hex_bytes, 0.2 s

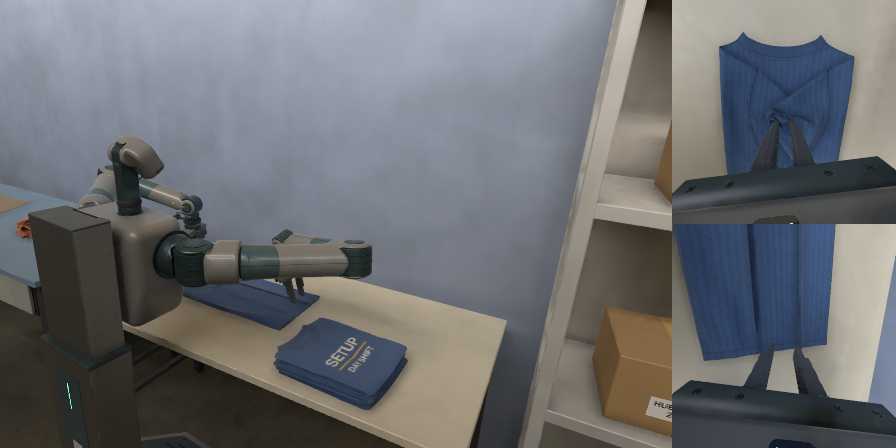R -108 795 1493, 15 94 30, 58 -33 75, 35. L -557 791 1729, 0 100 0, 29 0 96, 19. Base. Camera 1664, 1 32 95, 100 -5 0

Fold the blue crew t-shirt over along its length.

7FA7B67E38197D4889B9E7FC8297FD800800800D91800800800
